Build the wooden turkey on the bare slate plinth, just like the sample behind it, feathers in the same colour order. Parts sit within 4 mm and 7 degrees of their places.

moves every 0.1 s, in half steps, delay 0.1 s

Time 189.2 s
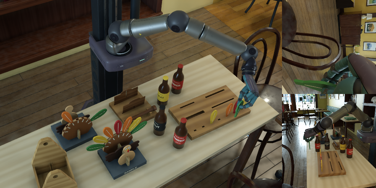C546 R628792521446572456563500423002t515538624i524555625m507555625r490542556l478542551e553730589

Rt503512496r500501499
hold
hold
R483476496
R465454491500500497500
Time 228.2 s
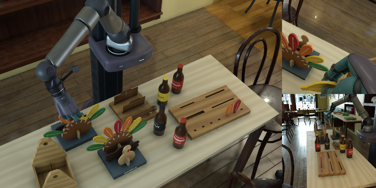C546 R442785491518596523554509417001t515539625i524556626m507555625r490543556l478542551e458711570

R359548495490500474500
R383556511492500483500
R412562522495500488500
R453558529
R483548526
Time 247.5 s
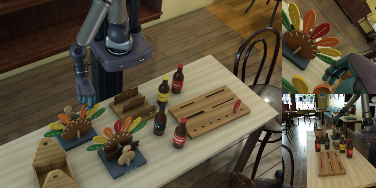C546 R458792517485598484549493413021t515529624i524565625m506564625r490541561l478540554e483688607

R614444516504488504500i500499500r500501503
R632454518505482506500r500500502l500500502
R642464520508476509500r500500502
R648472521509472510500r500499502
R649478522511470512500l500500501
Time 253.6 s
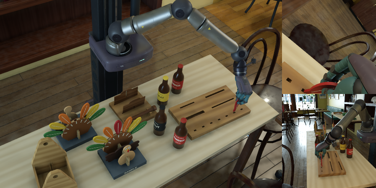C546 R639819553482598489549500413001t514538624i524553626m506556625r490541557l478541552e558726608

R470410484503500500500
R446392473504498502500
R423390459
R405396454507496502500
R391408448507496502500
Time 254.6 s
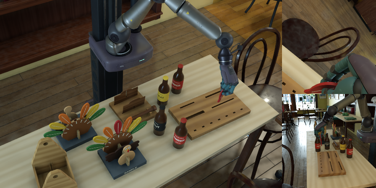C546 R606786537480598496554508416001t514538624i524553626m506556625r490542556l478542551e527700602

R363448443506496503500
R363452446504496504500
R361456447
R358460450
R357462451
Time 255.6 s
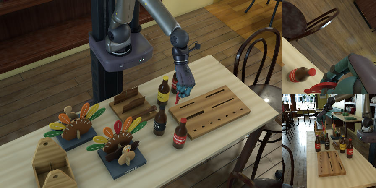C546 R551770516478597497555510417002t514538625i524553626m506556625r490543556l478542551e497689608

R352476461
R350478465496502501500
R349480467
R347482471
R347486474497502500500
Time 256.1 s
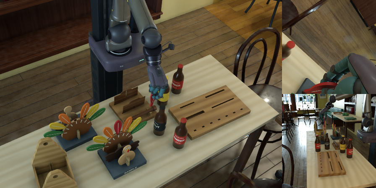C546 R522766509477597496554509416002t514538625i524553626m506556625r490543556l478542551e491688613

R346488475496502498500
R344492479494504497500
R344494482493504495500
R343498488493506495500
R345502492493506495500
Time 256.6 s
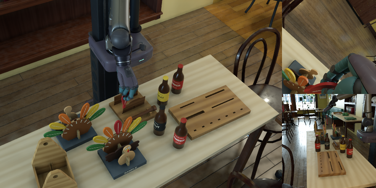C546 R492765504479598493552505415002t514538625i524553626m506556625r490543556l478542551e488687614

R344510497493508495500
R346516502493508495500
R347526509495508494500
R350536516495506494500
R359554522495506494500
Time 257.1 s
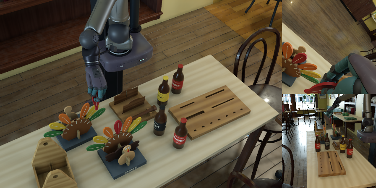C546 R462769504483598490548500412002t514538625i524553626m506556625r490543556l478542551e485688609

R371570527
R401584527497504497500
R429590523
R458582516
R478566512
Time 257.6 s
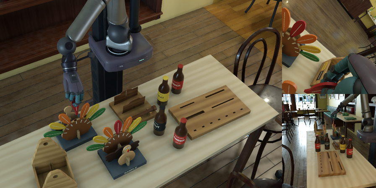C546 R444784509485598489546497411002t514538625i524553626m506556625r490543556l478542551e479690600

R491542505
R498522504
hold
hold
hold
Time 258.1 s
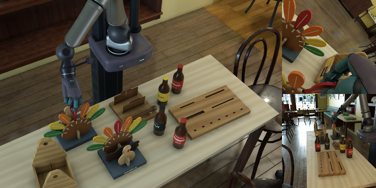C546 R443790509485598489546497411002t514538625i524553626m506556625r490543556l478542551e477691598

hold
hold
Rt504514496i497491497m500495498
R503498503
hold
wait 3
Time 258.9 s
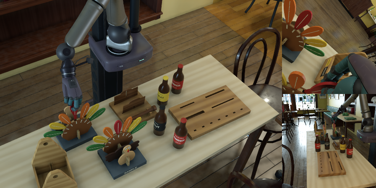C546 R443789509485598489546497411002t515539625i524554626m506556625r490543556l478542551e478691598

R501502501499498499500
R501506501499496499500
R501508501
R500508500
R499508499500498500500
R497508497
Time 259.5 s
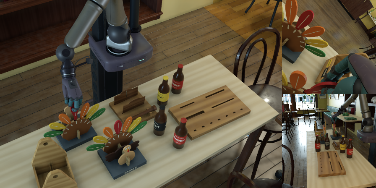C546 R443791509486598488547496412002t515539625i524554626m506556625r490543556l478542551e477691597

R497508497
R499508499
R500512500
R500518503
R501526504
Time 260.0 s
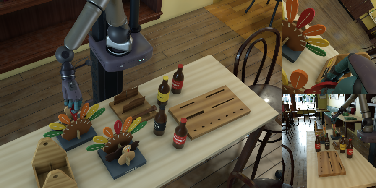C546 R443793509486598488548497412002t515539625i524554626m506556625r490543556l478542551e476692595

R501532504
R500526503
hold
hold
Rt503513495
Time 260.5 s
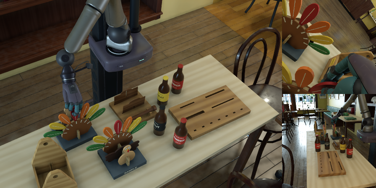C546 R443797509486598488548496412001t514539625i523554626m506556625r490543556l478542551e475693594

R501502501
hold
Rt502510497i499493497m500496498
Rt501504499i500498499m500499499
R499498501t500499500i500501500m500501500
Rt500497500i500503500m500504500
R499494501t500495500i500505500m500505500
R501478501t501491499i500512499m500510500r500500503l501499504
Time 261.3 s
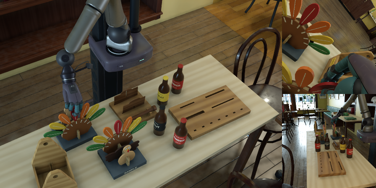C546 R443797509486598488548497412008t514535625i524556626m506559625r490543556l478542551e475693594

R500456503t501494500i499509500m500505501r500499504l500499503
R500434508496498504500i500505500r500498507l501498505
R498422518492498510500t500495500i500505500m500504500l500499503
R494426541485496519500t500495500i500505500m500505500r500501503
R488440567480494529500r500500502l500500502
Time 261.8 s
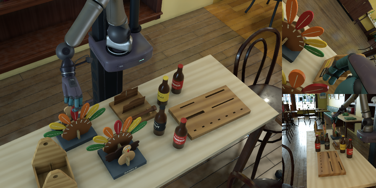C546 R442786511481597485549496413028t515526624i524568626m506568625r490541563l478539556e478690602

R480454588478492536500m500502500r500500502
R472466598479492540500r500499502l501500502
R471478591484494542500
R472486576487496539500l501500501
R474490561491496529500l500500501
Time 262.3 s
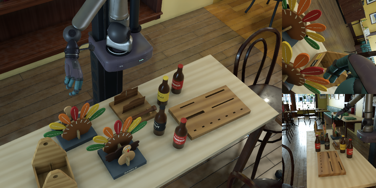C546 R437779527459586471554497416031t515524624i523570626m506570625r490540566l479539559e486687623

R476492545495498518500
R484494530
hold
R495500507
hold
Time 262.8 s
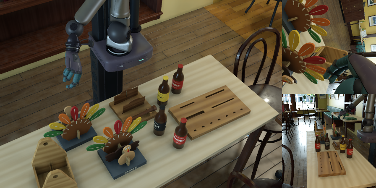C546 R433777533452582468555499416031t515524624i523570626m506570625r490540566l478539559e488687628

hold
hold
R500500500
hold
hold
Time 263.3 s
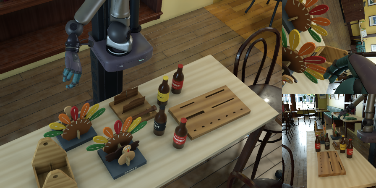C546 R433778533452582468555500416031t515524624i523570626m506570625r490540566l478539559e488687628

hold
hold
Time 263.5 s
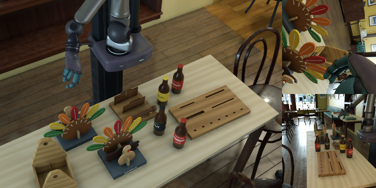C546 R433778533452582468555500416031t515524624i523570626m506570625r490540566l478539559e488687628

R500500500
done
